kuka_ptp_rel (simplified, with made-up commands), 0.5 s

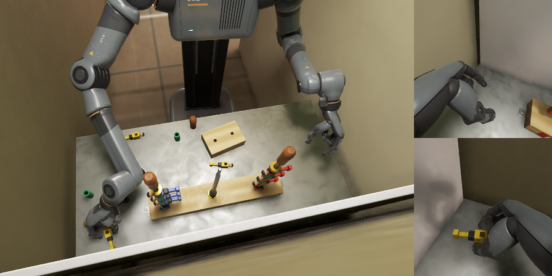R joints 34 46 -53 69 18 -64 139, 682 -410 24, 45 12 -88, 7 -99 -10, 19, tips 17 22 123, 26 71 125, 6 44 75, -13 40 66. L joints -18 22 1 132 10 -71 74, 481 336 151, 38 -43 -82, -63 -77 11, 32, tips 17 -13 123, 27 -80 125, 6 -44 75, -13 -40 66. Torso joints 616. Camera 770 -117 949, -40 8 -91, 10 99 4

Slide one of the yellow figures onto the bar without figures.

R: PTP_REL {A1 -0.03, A2 -0.23, A3 -0.09, A4 -0.43, A5 -0.15, A6 0.30, A7 0.08}
R: GRIP(10.7)
R: SET_thumb({thumb_x 0.0, thumb_y 3.8, thumb_z 0.1})
R: SET_index({index_x -0.6, index_y -6.1, index_z 0.0})
L: GRIP(32.0)
